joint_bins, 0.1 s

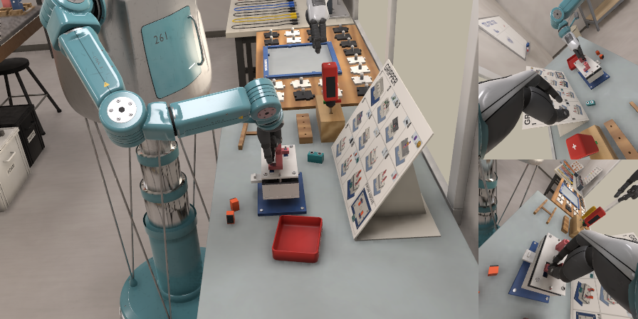R joints 52 25 -58 82 84 -76 -63, 434 -70 940, -1 -1 -100, -25 97 -1, 3, tips 16 34 124, 16 59 125, 7 44 70. L joints 96 74 -96 120 96 -51 -11, 411 248 1103, 0 0 -100, -57 82 0, 9, tips 15 -30 124, 15 -64 125, 6 -43 74. Torso joints 412. Base. Camera 999 -1039 1599, -48 71 -51, 85 52 -9

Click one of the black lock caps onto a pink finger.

127 128 128 128 128 129 127 1 128 128 128 128 128 128 128 128 128 128 128 128 128 128 128 128 23 128 128 128 128 128 128 128 128 128 128 128 128 128
